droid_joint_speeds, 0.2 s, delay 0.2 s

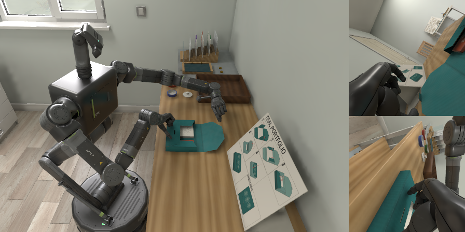R joints 49 4 -63 110 39 -71 -41, 384 171 47, 56 20 -81, -34 94 0, 64, tips 17 -9 122, 16 97 126, 6 44 75, -10 40 66, -21 39 60. L joints 61 51 -53 56 -31 65 67, 619 306 86, 52 -51 -68, -4 79 -62, 41, tips 15 -9 117, 15 -86 118, 6 -44 74, -10 -40 66, -21 -39 60. Torso joints 230. Base. Camera 771 -752 907, -30 74 -61, 93 38 1

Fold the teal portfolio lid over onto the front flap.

[0.00, 0.00, 0.00, 0.00, 0.00, 0.00, 0.00, 0.34, 0.000, 0.000, 0.000, 0.000, 0.000, 0.000, 0.000, 0.000, 0.000, 0.000, 0.000, 0.000, 0.000, 0.000, 0.000, -0.07, -0.16, -0.01, -0.15, -0.01, -0.02, -0.13, 0.57, 0.000, 0.000, 0.000, 0.000, 0.000, 0.000, 0.000, 0.000, 0.000, 0.000, 0.000, 0.000, 0.000, 0.000, 0.000, 0.000, 0.000, 0.000, 0.00]
